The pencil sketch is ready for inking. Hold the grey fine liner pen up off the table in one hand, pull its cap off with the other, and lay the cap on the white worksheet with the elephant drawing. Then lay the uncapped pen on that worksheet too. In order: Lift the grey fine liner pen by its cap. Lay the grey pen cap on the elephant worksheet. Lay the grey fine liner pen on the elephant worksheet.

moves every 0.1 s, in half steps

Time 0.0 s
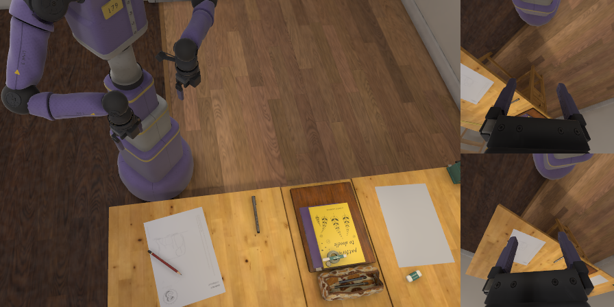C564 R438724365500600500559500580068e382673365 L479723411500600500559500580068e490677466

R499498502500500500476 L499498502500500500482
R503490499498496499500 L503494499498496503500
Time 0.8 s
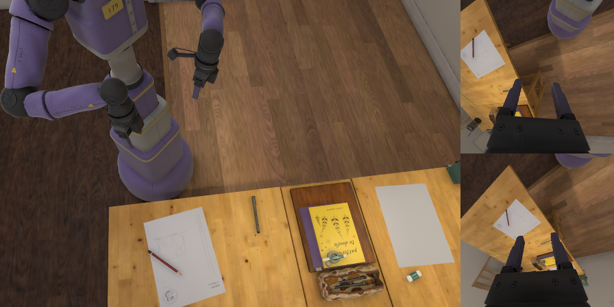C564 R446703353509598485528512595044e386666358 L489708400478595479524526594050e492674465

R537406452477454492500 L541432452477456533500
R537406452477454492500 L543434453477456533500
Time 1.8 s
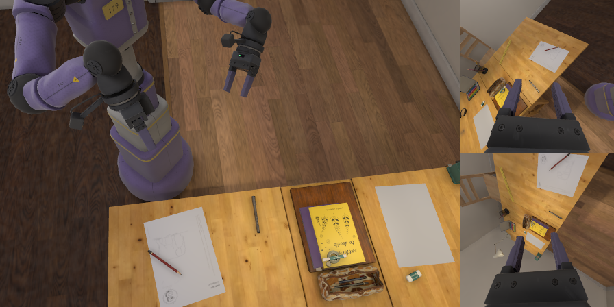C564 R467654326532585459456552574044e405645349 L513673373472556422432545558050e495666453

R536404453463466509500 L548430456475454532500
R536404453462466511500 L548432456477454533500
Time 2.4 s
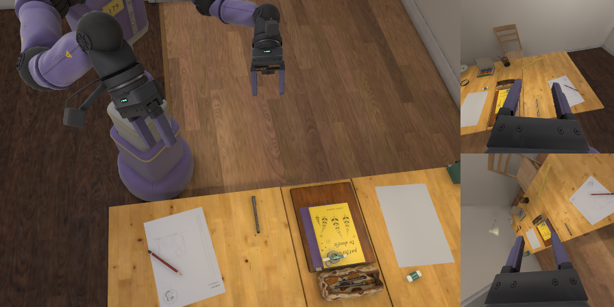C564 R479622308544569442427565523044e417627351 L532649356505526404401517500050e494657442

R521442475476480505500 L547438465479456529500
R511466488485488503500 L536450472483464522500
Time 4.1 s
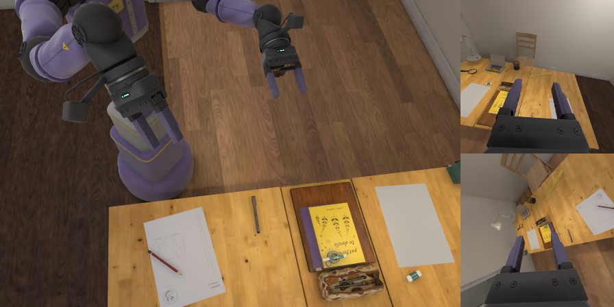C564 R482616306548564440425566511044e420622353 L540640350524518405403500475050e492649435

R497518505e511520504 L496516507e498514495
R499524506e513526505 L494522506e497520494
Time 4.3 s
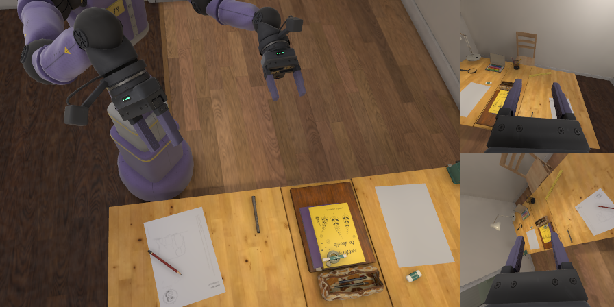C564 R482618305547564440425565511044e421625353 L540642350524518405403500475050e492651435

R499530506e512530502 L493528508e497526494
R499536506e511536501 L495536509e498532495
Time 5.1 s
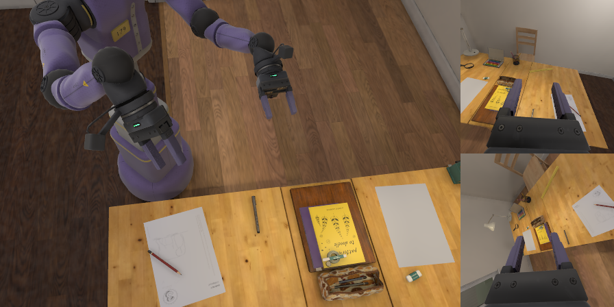C564 R482637306547564440425565511044e421645352 L540661349524518405403500475050e491671434

R498542503e511544501 L496542507e501540494
R500544504e511544501 L496542507e501540494
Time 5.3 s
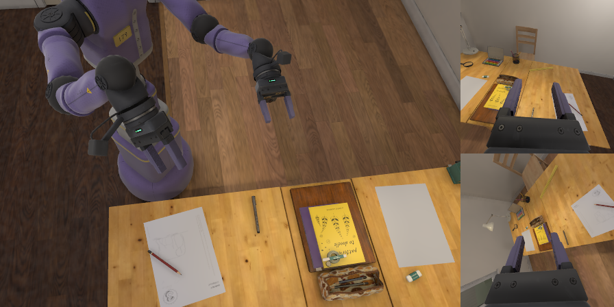C564 R482641305547564440425565511044e421650351 L540665350524518405403500475050e491677433

R499544506e509544500 L496540507e501540494
R497542505e509542500 L497542505e501540494
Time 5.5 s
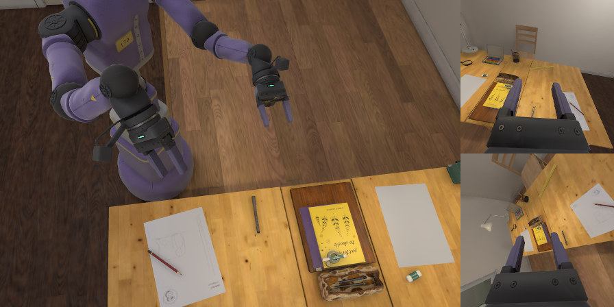C564 R482647305547564440425565511044e421655351 L540671350524518405403500475050e491682433

R497542505e509544500 L495544504e501542494
R499542506e509544500 L496542507e501542494
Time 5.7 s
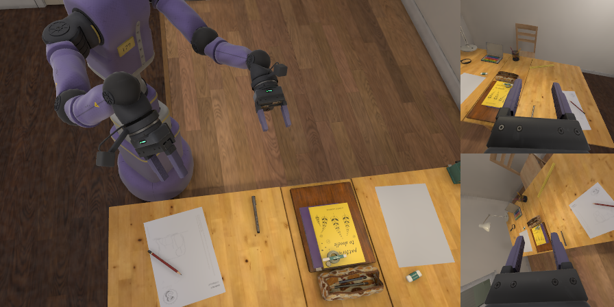C564 R482652305547564440425565511044e422660351 L540676349524518405403500475050e491688432

R500544504e510544499 L496542507e500542496
R500542504e510544499 L497540505e503540495
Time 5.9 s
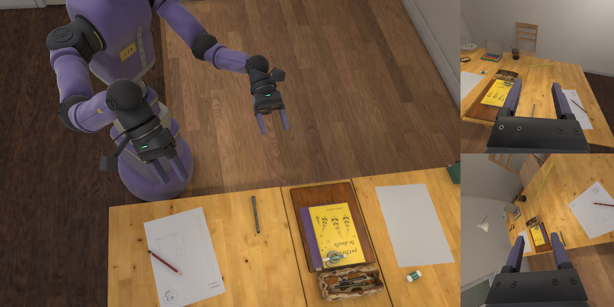C564 R482657305547564440425565511044e422665350 L540681350524518405403500475050e491693432

R499542506e510544499 L497542505e503540495
R497542505e510542499 L497542505e503540495
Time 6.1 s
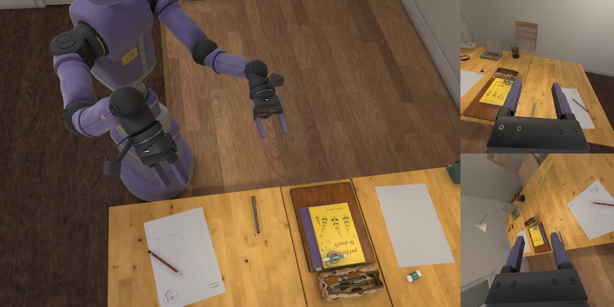C564 R482660305547564440425565511044e422670350 L540684350524518405403500475050e491698432

R498540503e510540499 L497538505e503538495
R498538503e510540499 L497536505e503538495
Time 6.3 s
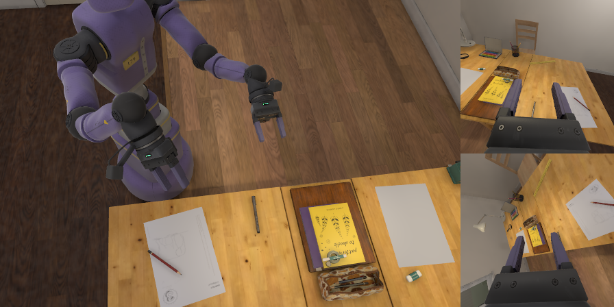C564 R482665305547564440425565511044e422675349 L540689350524518405403500475050e491704431

R499540506e510542499 L497540505e501542494
R499544506e508546498 L497544505e501544494
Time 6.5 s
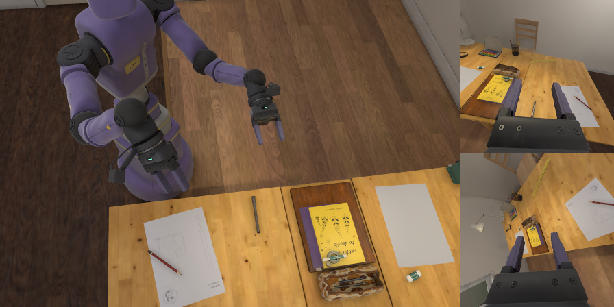C564 R482671305547564440425565511044e422680349 L540695350524518405403500475050e491709431

R498542503e510544499 L497542505e503542495
R498538503e510540499 L497536505e503540495
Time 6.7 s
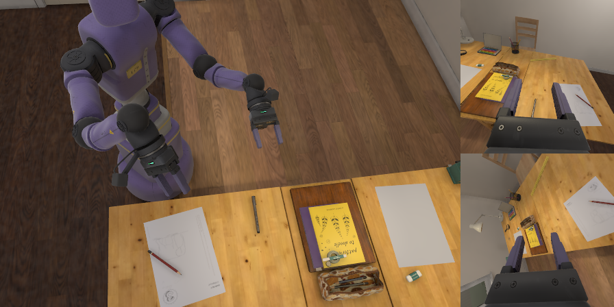C564 R482676305547564440425565511044e423685348 L540700350524518405403500475050e491714431

R500540504e510542499 L497538505e501542494
R500544504e508544498 L497542505e501544494
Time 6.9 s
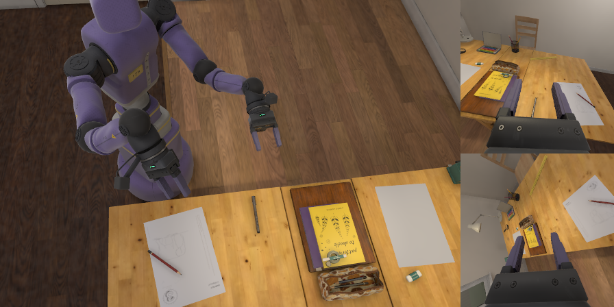C564 R482680305547564440425565511044e423690348 L540704350524518405403500475050e491720430

R498544503e508546498 L497544505e503544495
R497538505e510542499 L497540505e503540495
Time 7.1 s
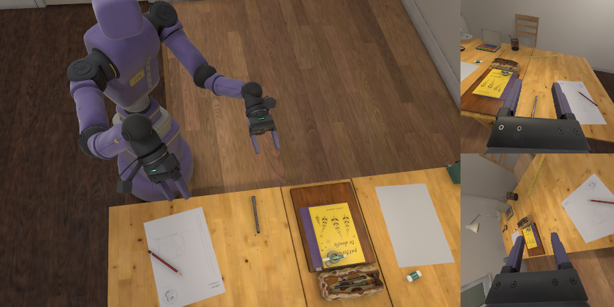C564 R482685305547564440425565511044e423695347 L540709350524518405403500475050e491725430

R499534506e510538499 L497534505e504536493
R498536503e508538498 L498536503e504538493
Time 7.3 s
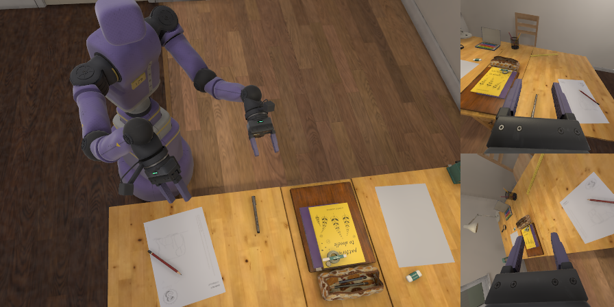C564 R482689306547564440425565511044e423700347 L540713350524518405403500475050e491730429

R498542503e508544498 L498540503e502542492
R500542504e509544496 L498540503e502542492
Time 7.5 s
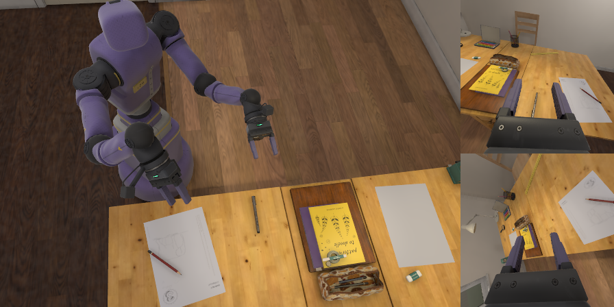C564 R482692305547564440425565511044e423705346 L540716350524518405403500475050e491735428

R500540504e509542496 L497540505e503542495
R498536503e509540496 L497536505e503540495
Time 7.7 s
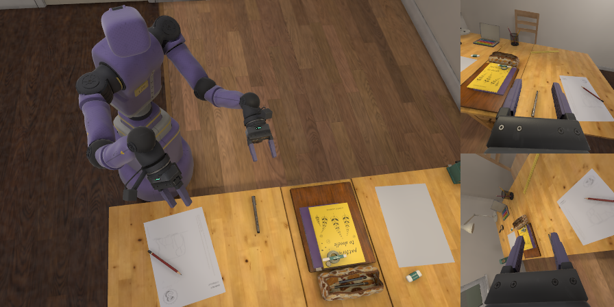C564 R482698305547564440425565511044e424709346 L540722350524518405403500475050e491741428

R498538503e509540496 L497536505e502540492
R498540503e509542496 L498538503e502542492
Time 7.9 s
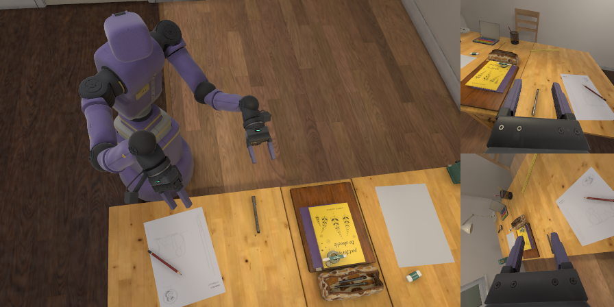C564 R482703305547564440425565511044e424714345 L540726350524518405403500475050e491746427

R498540503e509544496 L496540502e502542492
R499536506e509542496 L498536503e502540492
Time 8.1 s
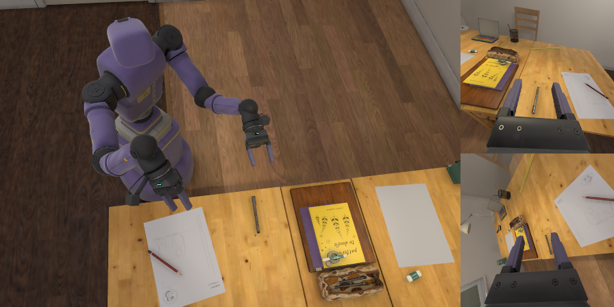C564 R482707305547564440425565511044e424719344 L540731350524518405403500475050e491751426

R499534506e509538496 L497534505e503538490
R498530503e511536497 L497530505e503538490
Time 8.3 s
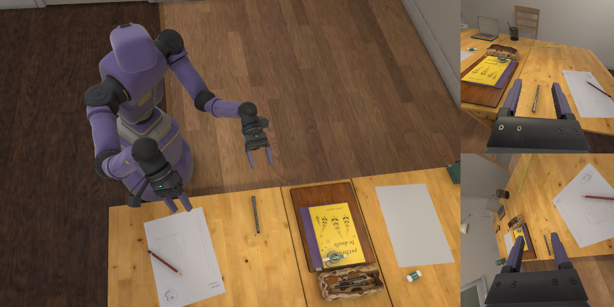C564 R482711306547564440425565511044e425723344 L540735350524518405403500475050e491756426

R498524503e513532498 L498524503e504532489
R500518504e510524499 L498516503e503522490
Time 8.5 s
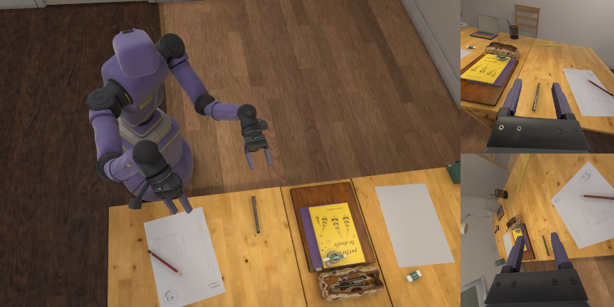C564 R482714306547564440425565511044e425727343 L540738350524518405403500475050e491760424

R497512505e507514499 L498510503e499512493
L497504505
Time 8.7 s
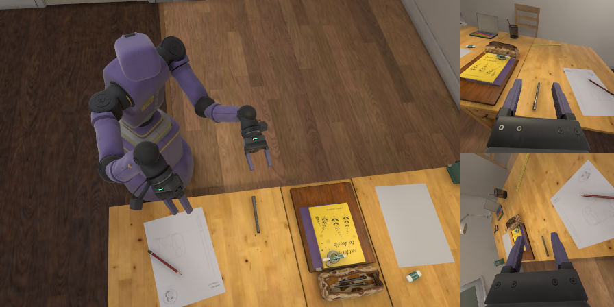C564 R482715306547564440425565511044e425729343 L540739350524518405403500475050e491762423

hold
L498500503
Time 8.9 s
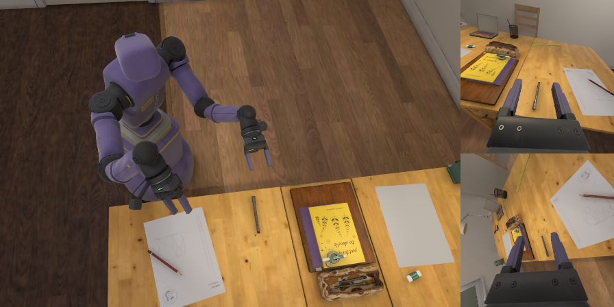C564 R481715306548564440425565511044e425729343 L540739350524518405403500475050e491762423

hold
hold
hold
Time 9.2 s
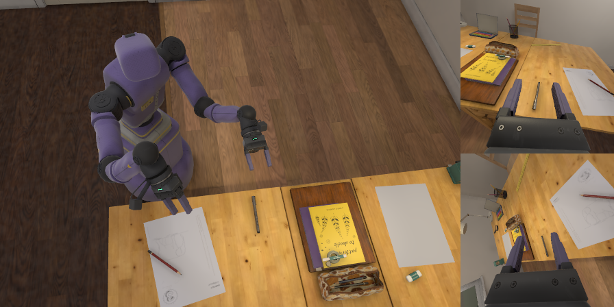C564 R482716306547564440425565511044e425729343 L540739350524518405403500475050e491762423

R500504504 L498504503
R501514503e509518500 L498516503e496512491
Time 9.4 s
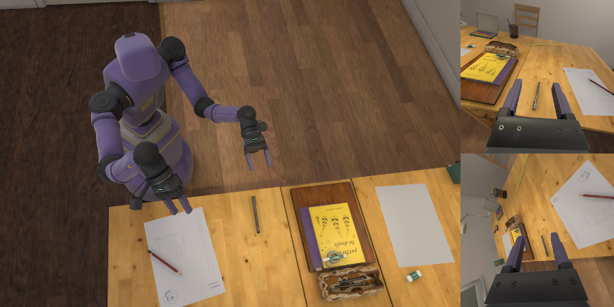C564 R482716306548564440425565511044e425729343 L540740350524518405403500475050e491762423

R501530503e511532497 L501532503e493526484
R502544501e509544496 L502544501e494538485
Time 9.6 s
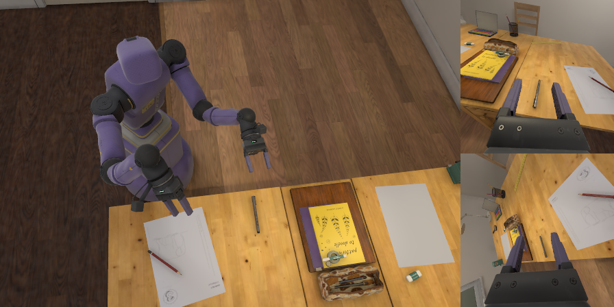C564 R482721306547564440425565511044e426733343 L540744350524518405403500475050e489766422

R501550503500500500500e506550494 L499550502e495544488
R500548504e506550494 L498548503e497546489
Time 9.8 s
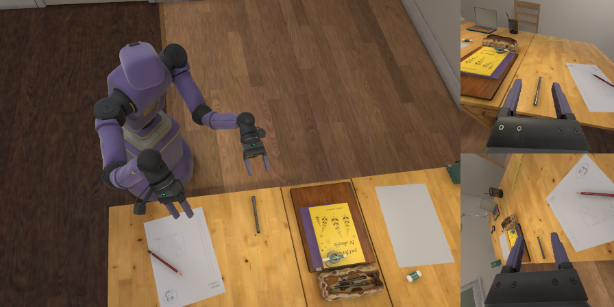C564 R482727306547564440425565511044e426738342 L540750350524518405403500475050e488771421

R498542503e508546493 L498542503e500542488
R499538502e508542493 L500538504e501540489
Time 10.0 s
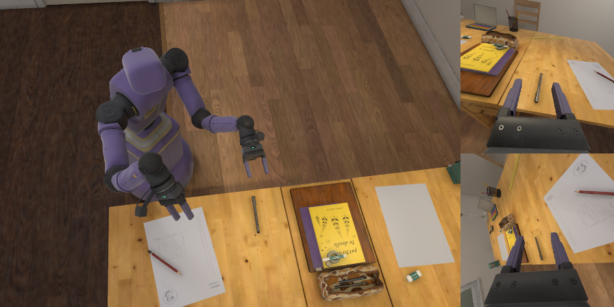C564 R482731305547564440425565511044e426744341 L540755350524518405403500475050e488776419

R499538502e508542493 L498538503502500501500e503540490
R498542503499500502500e508546493 L498540503e503542490
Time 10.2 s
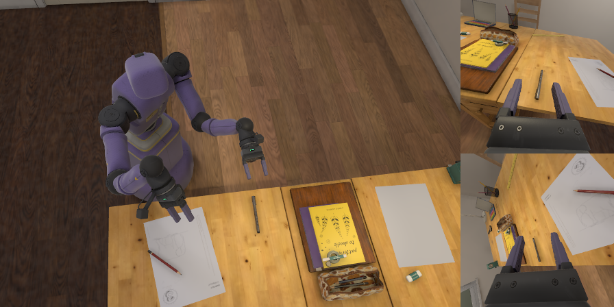C564 R482736305547565440425565511044e426748340 L540760350524519405403500475050e488781418

R500540504e510546494 L498540503e501544489
R500540504e508546493 L499540502e500544488
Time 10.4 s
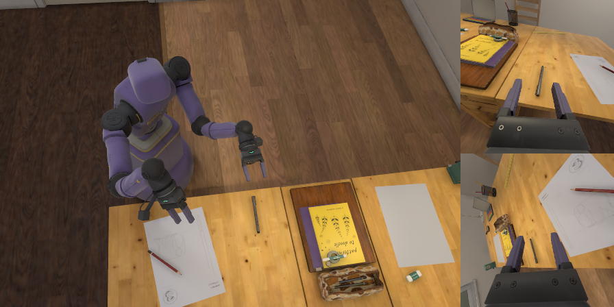C564 R482739305547565440424565511044e427753339 L540763350524519405403500475050e487786417

R498540503e507546492 L498540503e501544489
R498538503e507546492 L498536503498500499500e504546493
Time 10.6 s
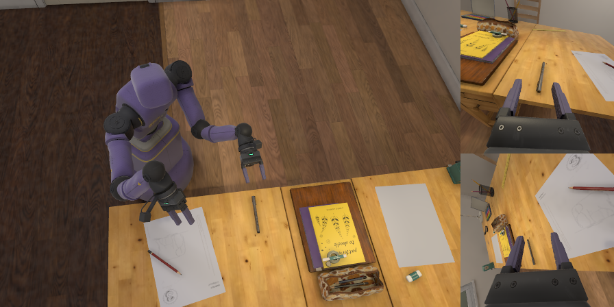C564 R482745305547565440425565511044e427758338 L540769350524519405403500475050e487791416

R497532505e508542493 L498532503e507544495
R497522505e512534495 L498522503e511538493
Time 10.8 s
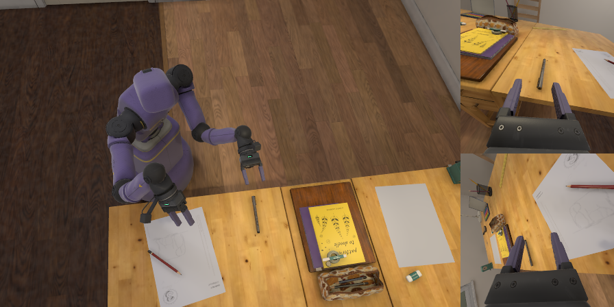C564 R482749306547565440425565511044e428763337 L540772350524518405403500475050e488796415

R497508505499500497500 L497506505e509520496
hold
